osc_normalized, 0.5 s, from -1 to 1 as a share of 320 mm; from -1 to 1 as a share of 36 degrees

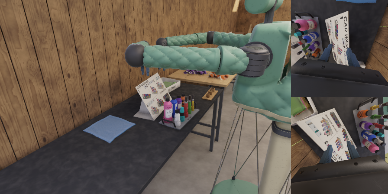R 791 -108 347, 0 0 -100, -98 19 0, 46. L 827 77 347, 0 0 -100, 98 -19 -1, 46. Base. Camera -58 1249 774, 56 -73 -39, -81 -59 -5

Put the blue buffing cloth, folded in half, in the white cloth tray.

[0.001, 0.002, -0.001, 0.000, 0.000, 0.000, 0.16, 0.001, 0.002, -0.001, 0.000, 0.000, 0.000, 0.16, -0.006, 0.459, -0.103]
